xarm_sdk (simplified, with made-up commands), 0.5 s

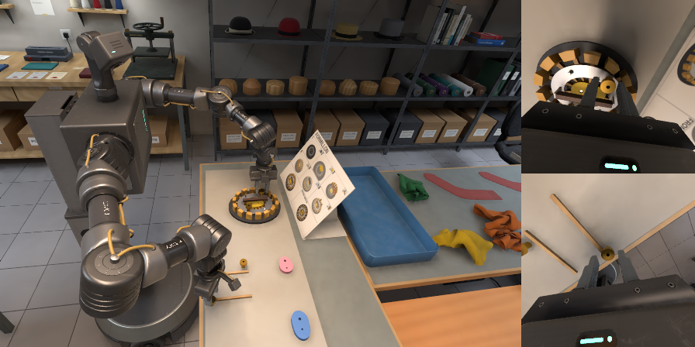R 333 -490 66, 0 0 -100, -48 -88 0, 35. L 583 -40 74, 0 0 -100, 100 -3 0, 32. Base. Camera 328 -964 904, 20 77 -61, 98 -20 7
right.set_servo_cartesian([332.8, -490.1, 66.1, 179.9, -0.3, -28.5])
right.set_gripper_position(273)
left.set_servo_cartesian([583.5, -39.6, 73.8, 179.9, -0.1, 88.3])
left.set_gripper_position(249)
base.move(0.0, 0.0, 0.0)

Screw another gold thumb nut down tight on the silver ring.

right.set_servo_cartesian([332.6, -489.9, 66.2, 179.9, -0.3, -28.5])
left.set_servo_cartesian([584.2, -39.3, 74.4, 179.8, -0.1, 155.2])
base.move(0.2, 0.0, 0.0)
